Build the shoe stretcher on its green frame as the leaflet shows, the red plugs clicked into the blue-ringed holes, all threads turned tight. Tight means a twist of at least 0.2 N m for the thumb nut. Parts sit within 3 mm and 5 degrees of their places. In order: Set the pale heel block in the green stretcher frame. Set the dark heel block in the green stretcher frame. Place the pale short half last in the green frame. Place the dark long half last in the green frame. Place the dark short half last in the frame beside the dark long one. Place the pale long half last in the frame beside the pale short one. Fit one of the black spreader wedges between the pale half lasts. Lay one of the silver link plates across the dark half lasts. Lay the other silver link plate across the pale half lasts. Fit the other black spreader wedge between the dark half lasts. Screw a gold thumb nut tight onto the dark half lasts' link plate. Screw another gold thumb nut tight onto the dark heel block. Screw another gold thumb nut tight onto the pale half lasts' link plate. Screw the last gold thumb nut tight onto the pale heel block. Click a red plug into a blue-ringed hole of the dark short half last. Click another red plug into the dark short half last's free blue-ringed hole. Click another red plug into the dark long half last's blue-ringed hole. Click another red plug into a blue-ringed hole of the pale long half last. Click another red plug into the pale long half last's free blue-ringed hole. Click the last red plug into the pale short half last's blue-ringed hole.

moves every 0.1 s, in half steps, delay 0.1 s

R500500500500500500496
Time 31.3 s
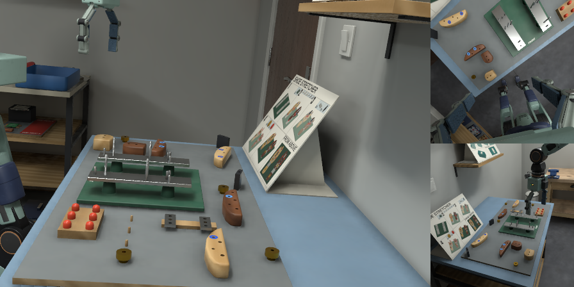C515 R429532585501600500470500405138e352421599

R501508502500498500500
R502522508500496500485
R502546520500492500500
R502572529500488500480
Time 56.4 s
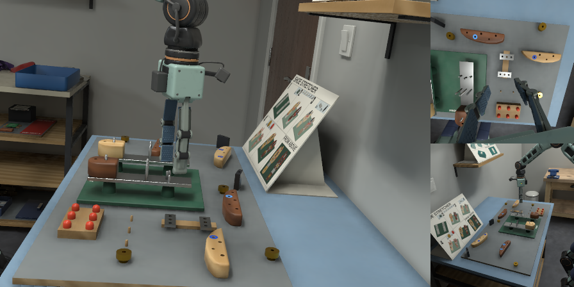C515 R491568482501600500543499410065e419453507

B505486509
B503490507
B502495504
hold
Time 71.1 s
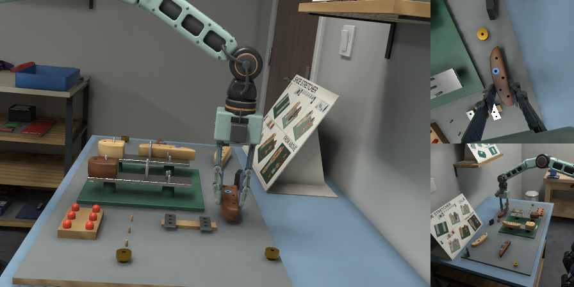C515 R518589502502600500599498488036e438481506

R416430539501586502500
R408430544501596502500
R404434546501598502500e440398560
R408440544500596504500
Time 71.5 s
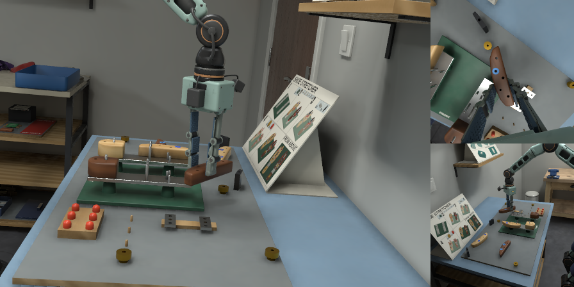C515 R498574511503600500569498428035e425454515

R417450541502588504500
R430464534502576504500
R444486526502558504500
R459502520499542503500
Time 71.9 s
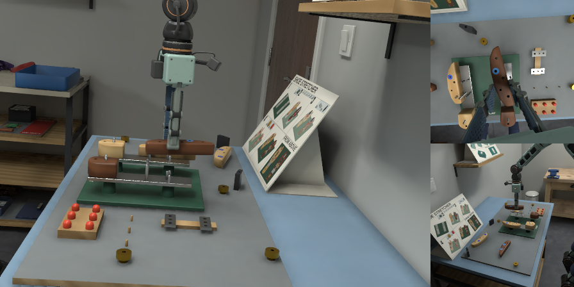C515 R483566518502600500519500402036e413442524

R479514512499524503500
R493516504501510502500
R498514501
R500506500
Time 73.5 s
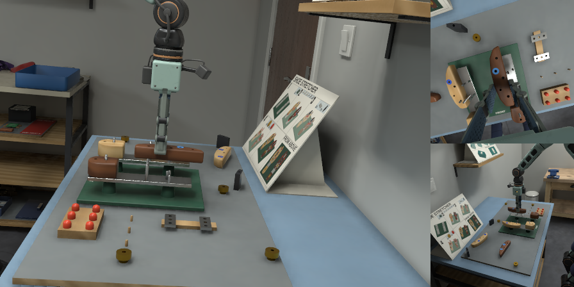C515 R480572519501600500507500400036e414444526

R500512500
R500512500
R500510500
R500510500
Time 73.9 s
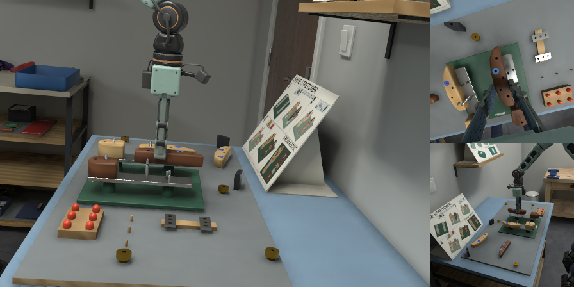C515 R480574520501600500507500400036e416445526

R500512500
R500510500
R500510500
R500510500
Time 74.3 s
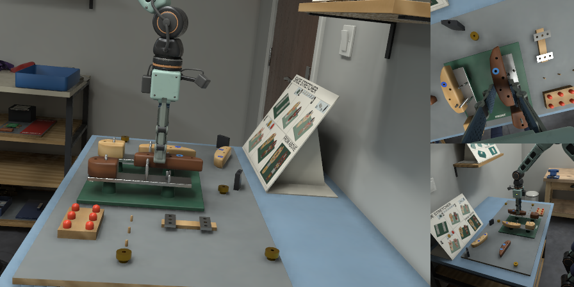C515 R480577520501600500507500400036e417446526

R500510500
R500510500
R500510500
R500512500
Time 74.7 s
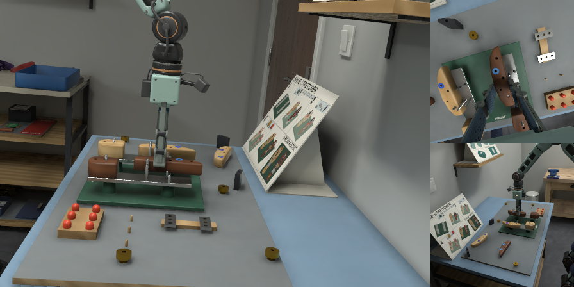C515 R480579520501600500507500400036e418447526

R500512500
R500510500
R500506500
hold
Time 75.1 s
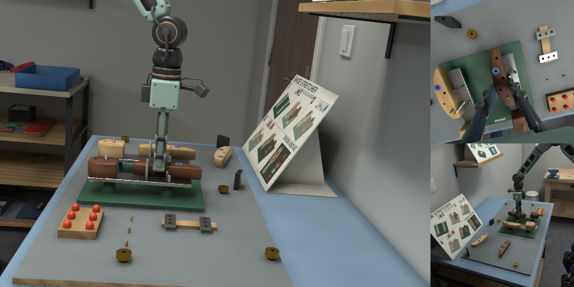C515 R480581520501600500507500400036e419448526

hold
R500502500500500500510
R500500500
hold
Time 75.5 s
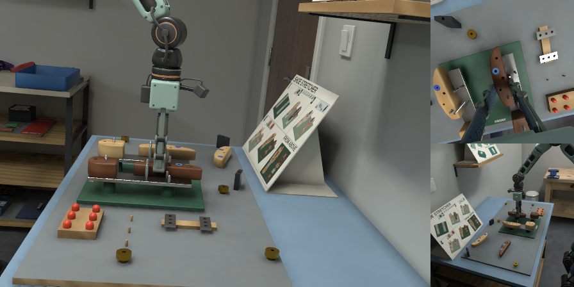C515 R480582520501600500507500400043e419448526

hold
hold
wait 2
R500488500
R500474500
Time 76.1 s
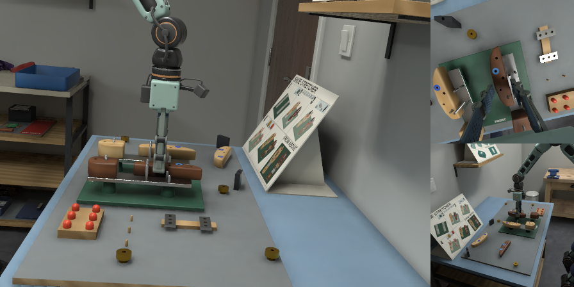C515 R480581520501600500507500400046e419448526

R500456500
R500446500
R500452500
R498468501
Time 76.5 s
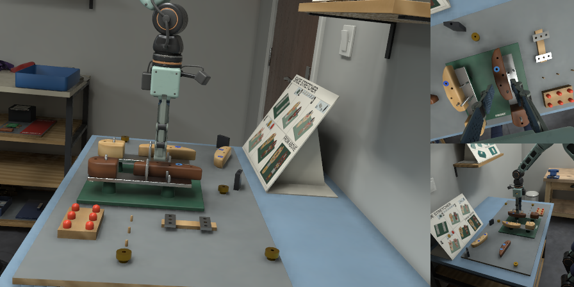C515 R480571520501600500507500400046e414443526

R500486500
hold
hold
R500500500
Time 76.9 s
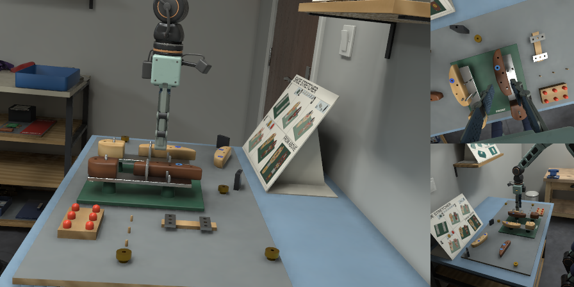C515 R480569520501600500507500400046e413442526

hold
B500502500
B500506500
B500511500
B500515500
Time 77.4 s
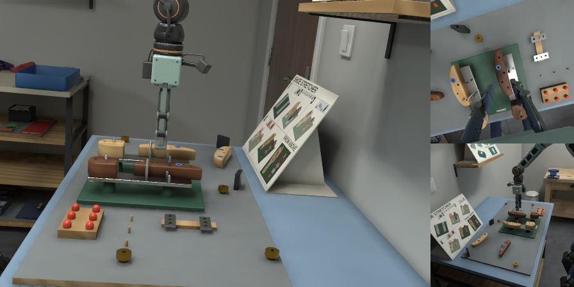C515 R480568522501600500507500400046e412442528

B500519500
B500523500
B500526499
B500529499
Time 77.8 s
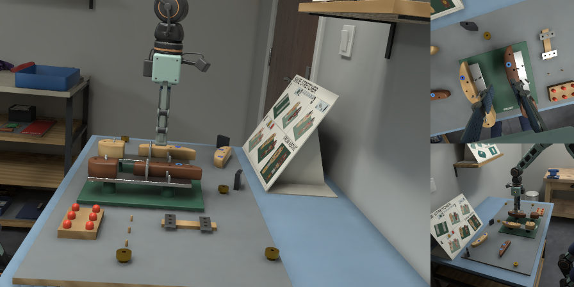C515 R479568531501600500507500400046e412442538

B500532500
B500534500
B500535500
B500536500
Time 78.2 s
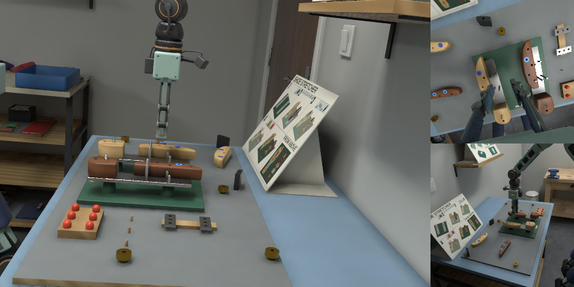C515 R478568546501600500507500400046e411442552

B500538500
B500538499
B500538499
B500537500
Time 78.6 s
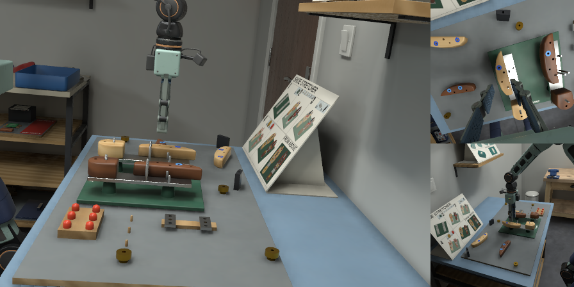C515 R477568562501600500507500400046e409442568

B500535500
B500533500
B500531499
B500529499
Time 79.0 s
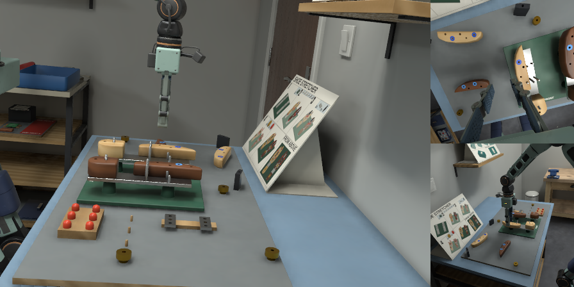C515 R475568577501600500507500400046e408442583

B500526500
B500522500
B500518500
B500514500
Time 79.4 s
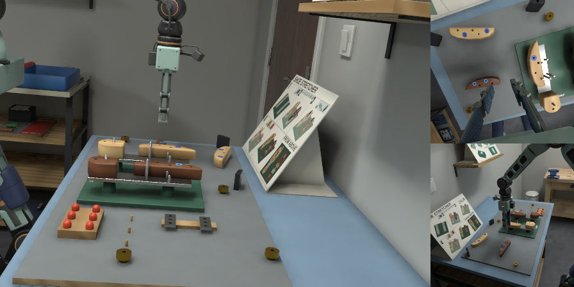C515 R475568587501600500507500400046e408442593

B500510500
B500506500
hold
hold
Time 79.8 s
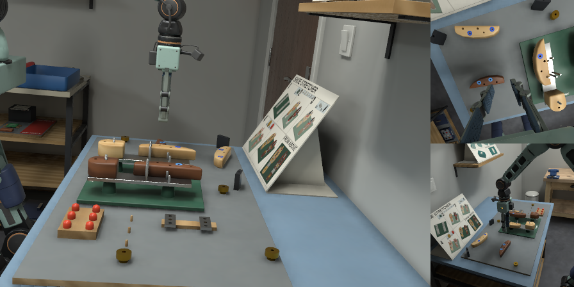C515 R474568590501600500507500400046e407442596

R499504503500488500500
R498508508500474500500
R497516515500454500500
R498524522500434500503
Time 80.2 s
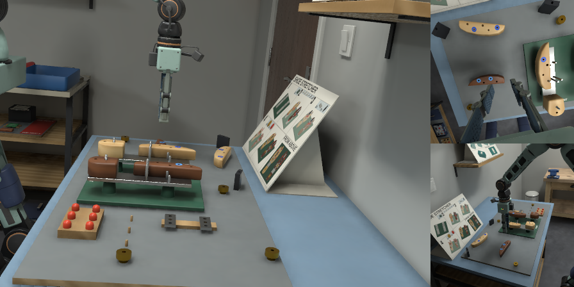C515 R474570591501600500526500404046e408442595

R498528526500418500500
R497530529500410500503
R496532530500408500500
R495532528500410500500
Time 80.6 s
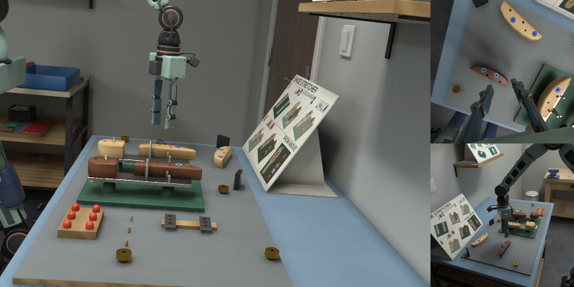C515 R473577597501600500580499439049e411445592

R495530523500420500500
R498528522500434500500
R498524517500448500500
R498522513502462499500
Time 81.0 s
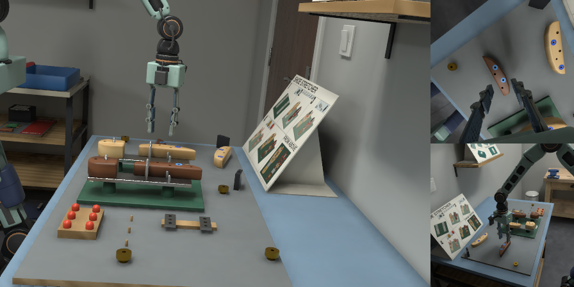C515 R473583602501600500599499487049e414449589

R498520505502478499500
R499518503500490500500
R499512503
hold
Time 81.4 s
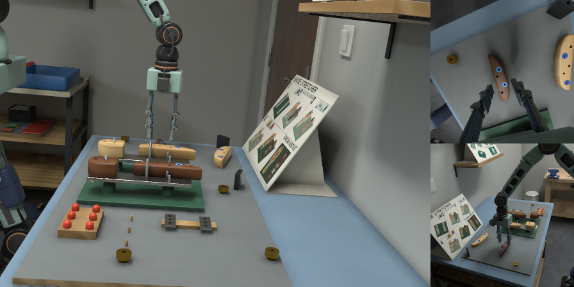C515 R472587603501600500600499498049e416451589

hold
hold
R502502499
hold
R500500500
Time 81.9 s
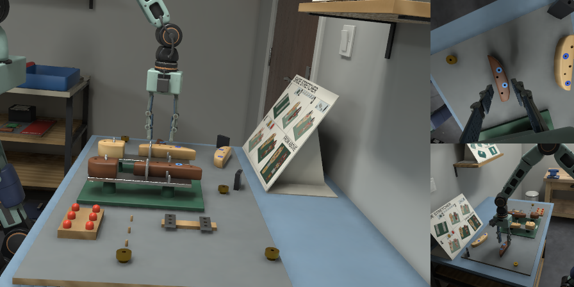C515 R472587603501600500600499497049e416451589

hold
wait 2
R501514497
R500528496500500500497
R501532497
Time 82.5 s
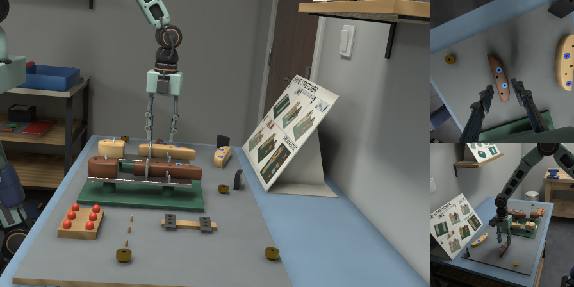C515 R472590602501600500600499497049e418453588

R500524500
R500516500
R500508500
R500502500
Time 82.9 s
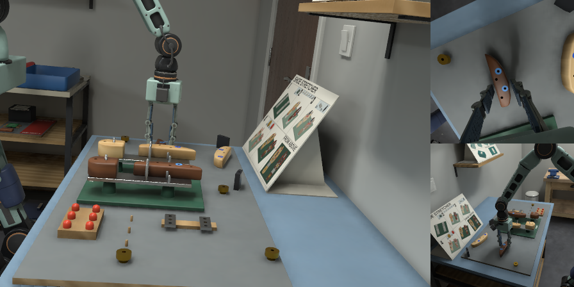C515 R473594602501600500600499497046e420455589

hold
R500500500500500500478
hold
hold
hold
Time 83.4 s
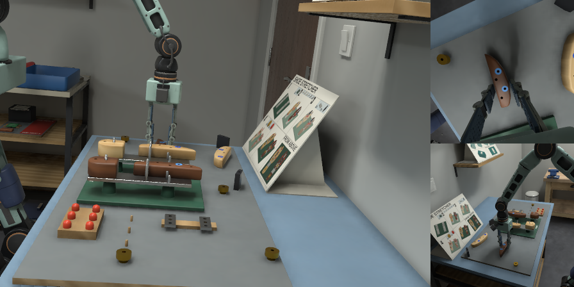C515 R472594602501600500600499497036e420455589

hold
hold
hold
hold
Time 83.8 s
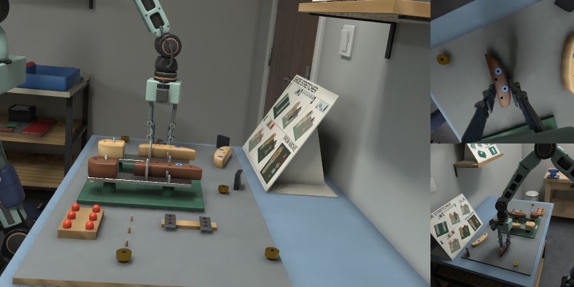C515 R472594602501600500600499497035e420455589

R499484498
R500466496500502500500
R503440480500508500500
R503424460500518500500
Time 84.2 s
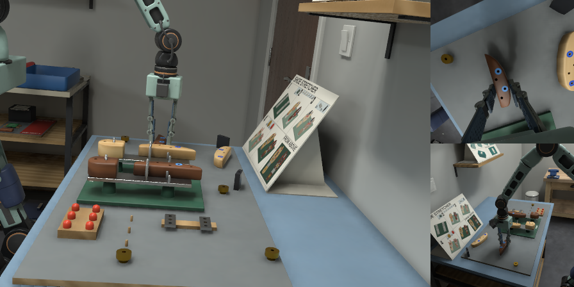C515 R473587600501600500600499495035e416451588

R504422432503530501500
R505432409501540502500
R510448392501546502500
R508460386500550500500
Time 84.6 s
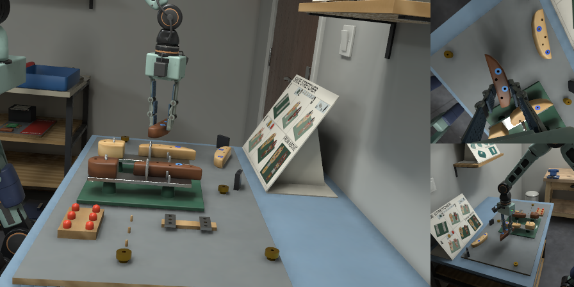C515 R474572582501600501595499468035e408444580

R509472383500552500500
R509478383500552500500
R510484381498552501500
R511486378498554501500
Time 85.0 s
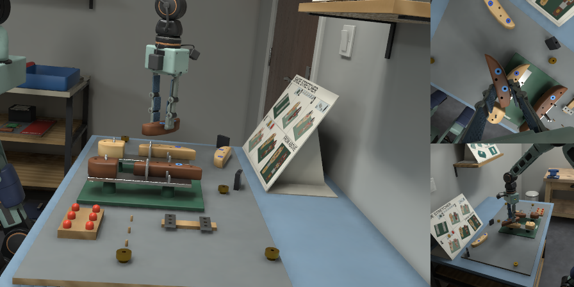C515 R477567556501600501575500434035e407445572

R509488379500554500500
R509490379500554500500
R509492379499554498500
R510496385497550499500
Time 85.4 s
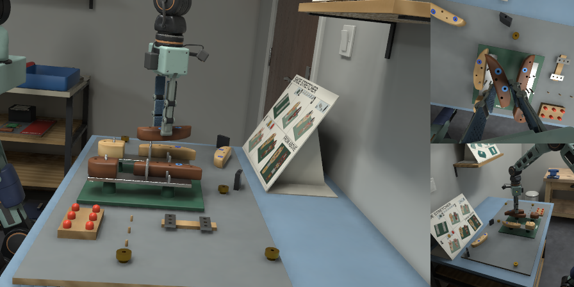C515 R479564530501600501541501409035e410451563

R510502397497544499500
R508508411500540500500
R505514434499530498500
R502518453497520499500
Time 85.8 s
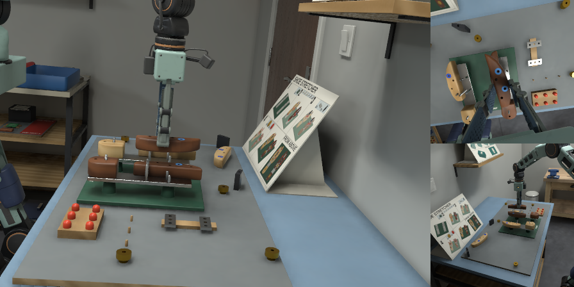C515 R481566510501600501513501401035e414461554

R503520476497510499500
R502518492500504500500
R499512498
R500504500
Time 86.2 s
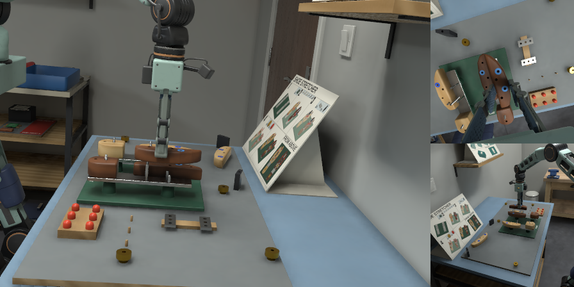C515 R481570507501600501508501400035e415464552

hold
R501502502
hold
R500500500
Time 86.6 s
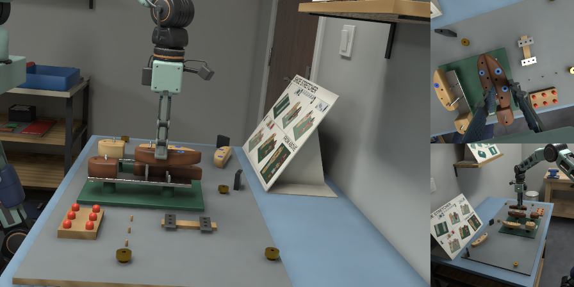C515 R481570507501600501508501400035e415464552

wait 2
R499500498
R498504496
R498506496498500501500
R499508498
R500508500
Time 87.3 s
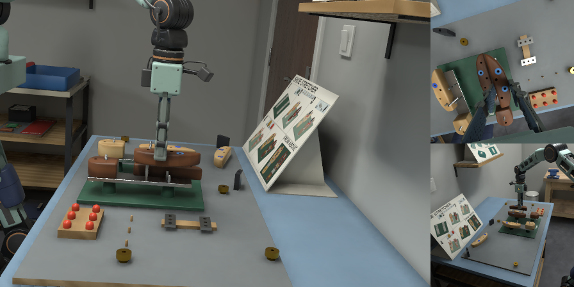C515 R481571506500600500508500400035e416465552

R500510500
R498512501
R498512501
R500510500
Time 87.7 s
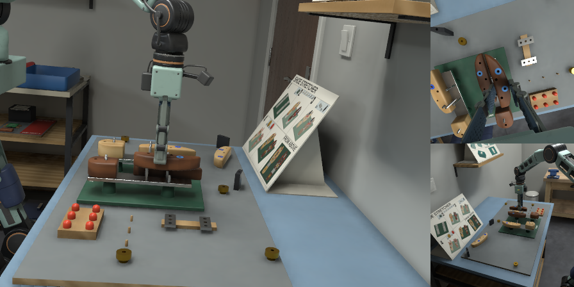C515 R481573507500600500508500400035e416466552

R500510500
R500510500
R500510500
R500510500
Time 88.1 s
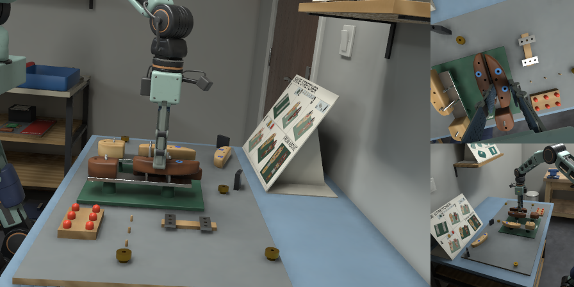C515 R481576507500600500508500400035e417467552

R500510500
R500510500
R500512500
R500512500
